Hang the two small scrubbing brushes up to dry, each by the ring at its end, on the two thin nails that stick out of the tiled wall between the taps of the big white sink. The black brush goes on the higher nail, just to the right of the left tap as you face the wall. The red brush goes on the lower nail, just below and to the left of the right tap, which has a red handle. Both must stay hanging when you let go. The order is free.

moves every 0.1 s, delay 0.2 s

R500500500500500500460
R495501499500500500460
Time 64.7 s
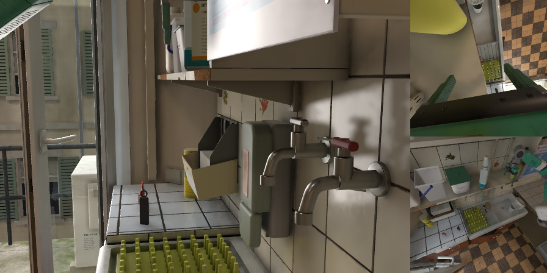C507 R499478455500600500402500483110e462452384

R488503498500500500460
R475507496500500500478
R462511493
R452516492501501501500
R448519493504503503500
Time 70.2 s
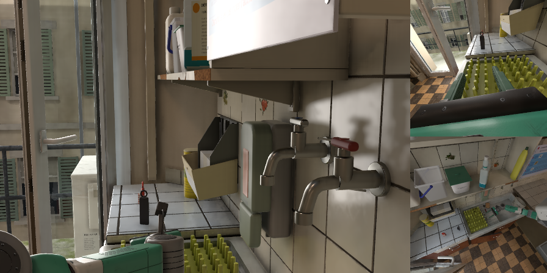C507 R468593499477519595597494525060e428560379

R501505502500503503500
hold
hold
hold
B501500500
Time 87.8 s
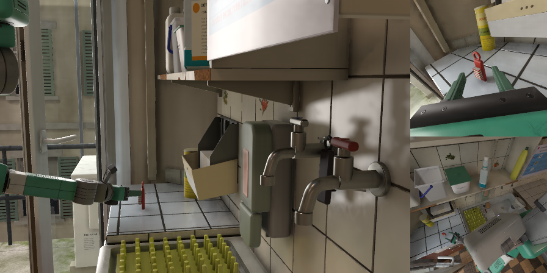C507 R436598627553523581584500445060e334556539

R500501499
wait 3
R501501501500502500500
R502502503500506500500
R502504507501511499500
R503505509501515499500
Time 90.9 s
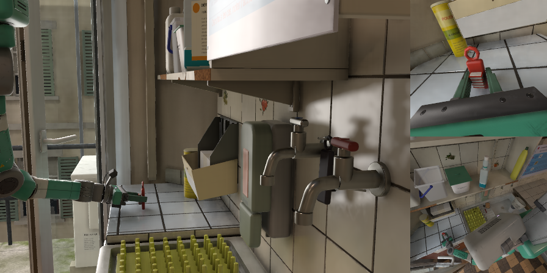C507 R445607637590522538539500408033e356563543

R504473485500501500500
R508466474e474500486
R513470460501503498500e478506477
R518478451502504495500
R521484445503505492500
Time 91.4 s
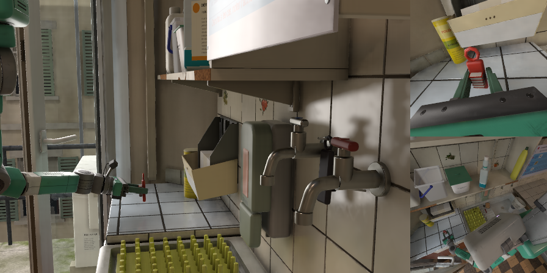C507 R448595628590522537538500407034e346563537

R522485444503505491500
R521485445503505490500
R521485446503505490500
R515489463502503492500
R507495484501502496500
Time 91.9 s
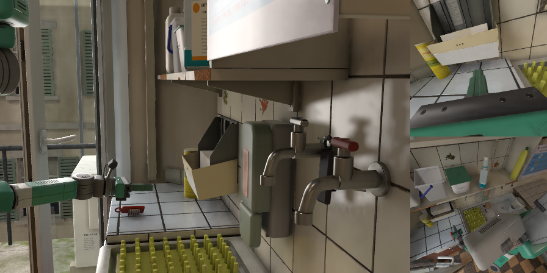C507 R457587603595508531531500405000e345570522

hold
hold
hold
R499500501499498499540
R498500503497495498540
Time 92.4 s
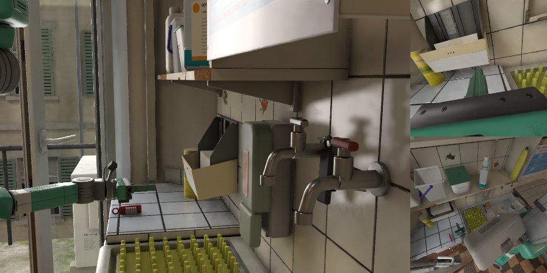C507 R460585596596503529529500404000e347572515

R497501504493491496540
R496501506491488495540
R494501507489486494520
R493501508489485493500
R493502508489485492500
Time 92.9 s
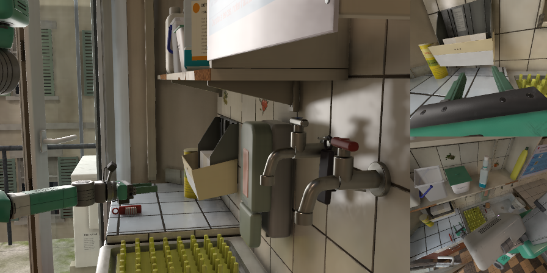C507 R458586598590501544543486411060e347573510

R494502508489485492500
R494501508489484493500
R493502508489484493500
R493502507489484493500
R493502507489484492500
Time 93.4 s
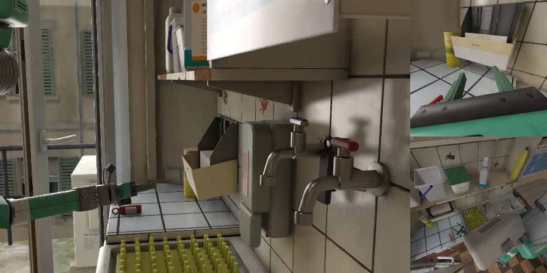C507 R455586602577501564560466428060e349575504

R492502507490484493500
R493502507490484493500
R493503507489485493500
R492503507489485493500
R492504506489484493500
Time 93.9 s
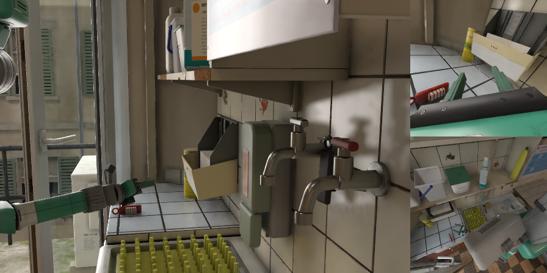C507 R451588606555507583571444458060e356577497

R492504506489484493500
R493504506488484493500
R492504506488485493500
R492504505488485493500
R492504505488485493500
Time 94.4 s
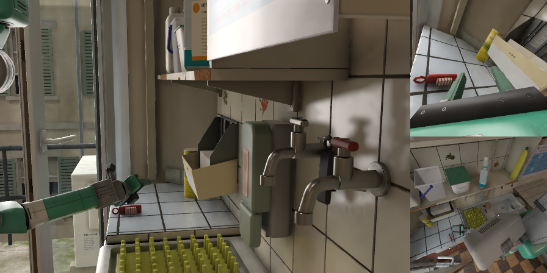C507 R447590609532519593570430490060e363578497

R492504505487486494500
R492504505487486494500
R492505505487486493500
R493505504486486493500
R492505504486487493500
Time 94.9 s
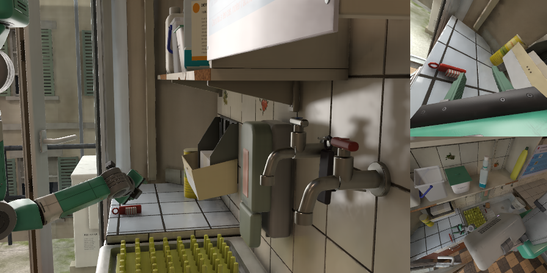C507 R443592611514535593561423520060e370579499

R492505504486488493500
R492505504486488493500
R493505504485488493500
R493505504485488492500
R493505504485488492500
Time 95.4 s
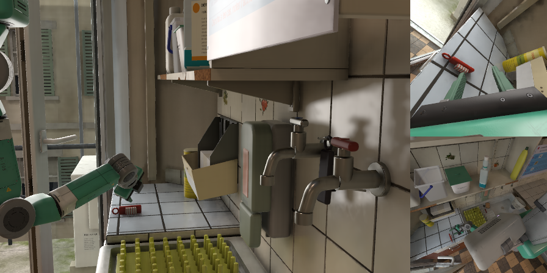C507 R439594613501556583544425550060e380578502

R493505503485489492500
R494505503484490491500
R493505503484491491500
R494505504484491491500
R494504503484491491500
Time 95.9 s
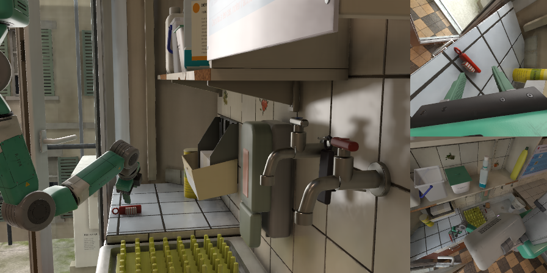C507 R436597615497578562519439577060e392576509

R494504503484492490500
R494504503484492490500
R495504503484492490500e519490517
R496504503484492490500e519489518
R495503503484492490500e517488519
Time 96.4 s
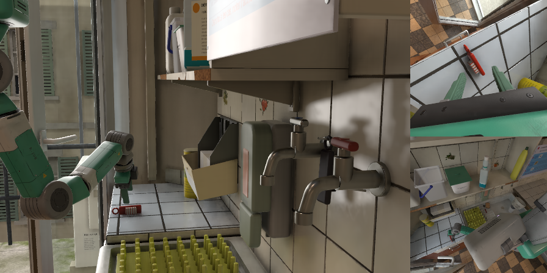C507 R433599617503591541500459591060e399573515

R494503504485492490500
R495502504485492490500
R496502503486492491500
R496502502487493492500
R497502501491495495500
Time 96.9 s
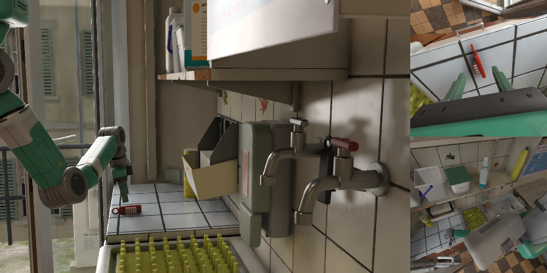C507 R430601618517598514480489597060e408566527

R498501501494497497500
hold
hold
hold
hold
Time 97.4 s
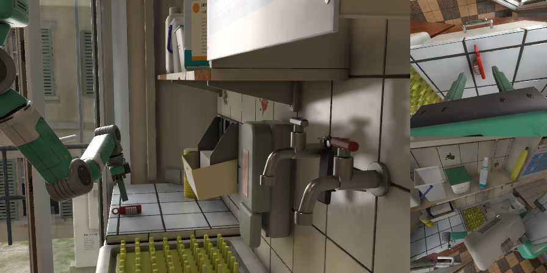C507 R429602619522597506475500597060e409563531

hold
R500500501
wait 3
R502505503
R506511506
R509518508
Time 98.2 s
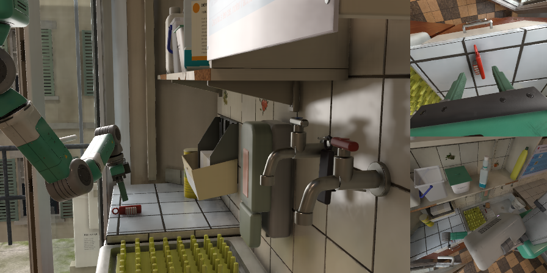C507 R430602619522597506475500597060e409563532

R509522509
R506523507
R502518505
R499509505
R498500506
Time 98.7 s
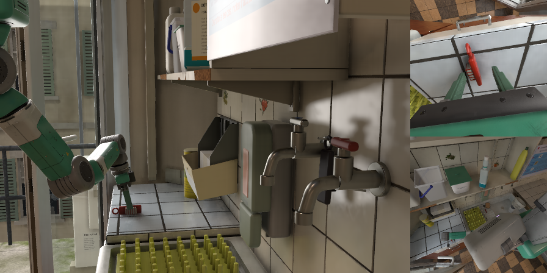C507 R433612623521598506475500597060e409562534

R499495507
R499494507
R498495507
R497495507
R498496507
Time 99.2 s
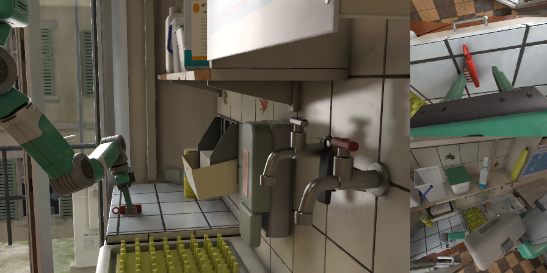C507 R432611626522597506475500597060e410560537

R499497506
R499499504
R499500502
hold
hold
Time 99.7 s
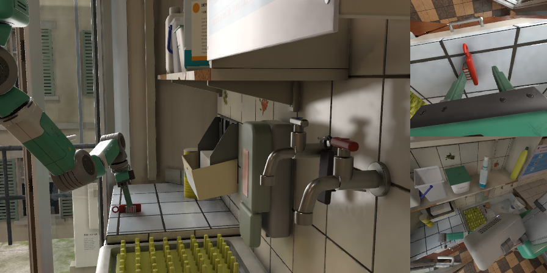C507 R431610629522597506475500597060e410559539

hold
R500499498499500502500e505498500
R500499497499500504500
R502499494498501508500
R501500492497501513491
R503501491496501516500
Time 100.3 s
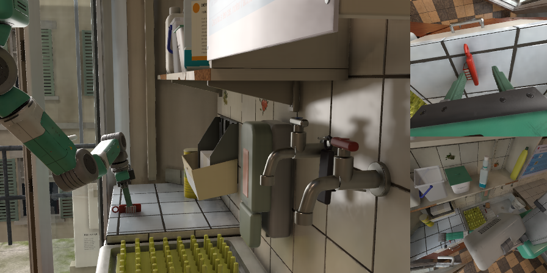C507 R431609628518598505475500597060e412558539

R503503492496501517500
R501505494496501517500
R501507497495501517500
R501508499495501517500
R501508501496501517500
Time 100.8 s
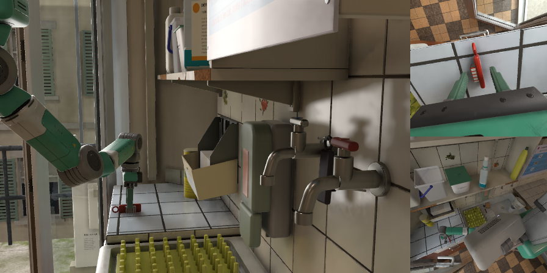C507 R432611624490600498477500597051e415553543

R501507500497501515500
R500506500498500512500
R500503500498500509500
R500502501499500506500
hold
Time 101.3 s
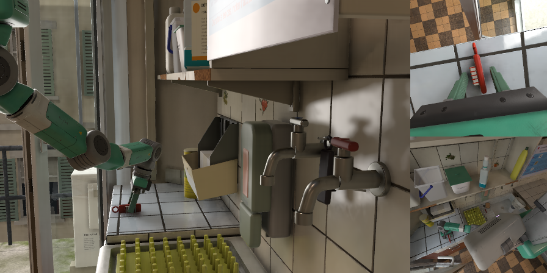C507 R433615624467594493478500597051e418545551

hold
hold
R500500500500500500460
R500500500500500500460
R500500500500500500462
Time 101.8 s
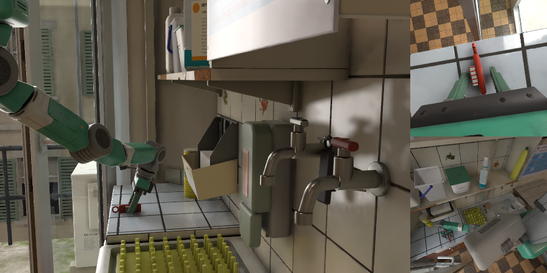C507 R433615625462592492478500597049e418541554

R500500500
hold
hold
R501493498
R501485496500501500500
R503474491501503501500
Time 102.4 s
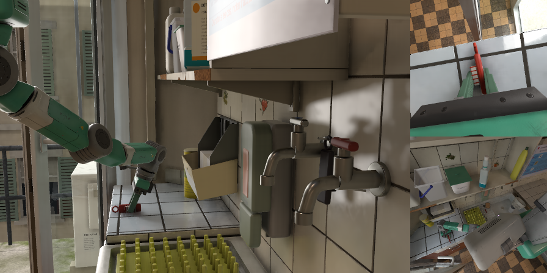C507 R433614624462592492478499597023e418542553

R505467485504506503500
R509472479507510505500
R512482475509513507500e502527460
R513489475510515508500
R513491476510515507500
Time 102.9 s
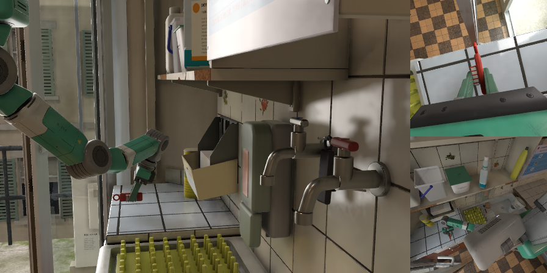C507 R436602617457590505491490599023e420554538

R512491476510515507500
R513491475510515507500
R514491475511515508500
R514490476511515508500
R514490476510515507500
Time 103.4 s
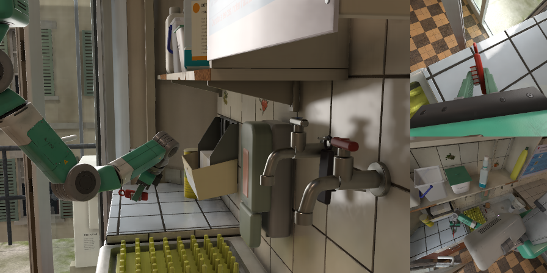C507 R442597605452582531516474595023e416563524

R515490476510515507500
R515490475511515507500
R515489476511515507500
R515488476510514507500
R516488476510514507500
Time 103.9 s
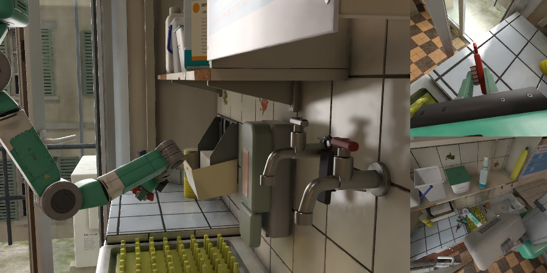C507 R450591592455566560547460579023e406572511

R516487475511515507500
R516487474511515507500
R516486474511515506500
R517485475511515506500
R516485475511515507500
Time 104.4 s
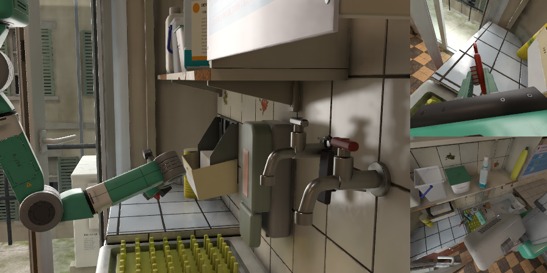C507 R458584579467549581569454556023e398575503

R516485475511515507500
R517484474511515507500
R517484473510515507500
R517483473511515507500
R517483473511515506500
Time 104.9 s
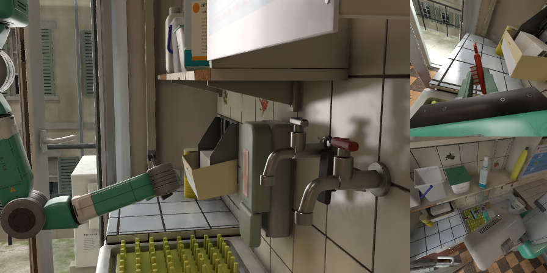C507 R466577567484531594585455529023e392577499

R517482473511515506500
R518481472511515507500
R518481472511515507500
R518481472511515507500
R518481472511515506500
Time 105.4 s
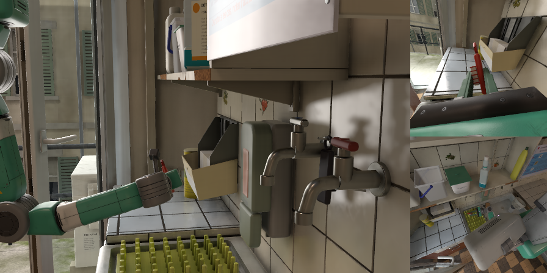C507 R476567552509511599593465495023e385578496

R517481472510515506500
R518480471511515506500
R518479471511515507500
R518480471511515507500
R517481470511516506500
